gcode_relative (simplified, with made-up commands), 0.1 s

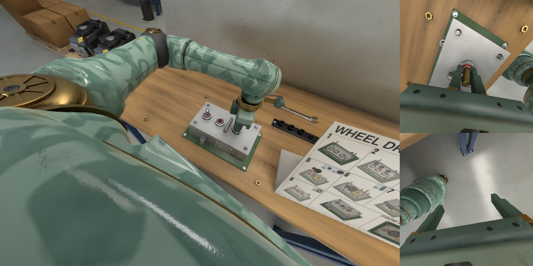R 120 -528 129, 0 -1 -100, 1 -100 1, 110. L 405 106 119, 1 0 -100, -92 -39 0, 20. Base. Head 40 60. Camera 105 41 539, 38 32 -87, 64 -77 0

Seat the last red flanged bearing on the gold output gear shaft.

T2 G91 G1 X-1.2 Y-1.8 Z0.0
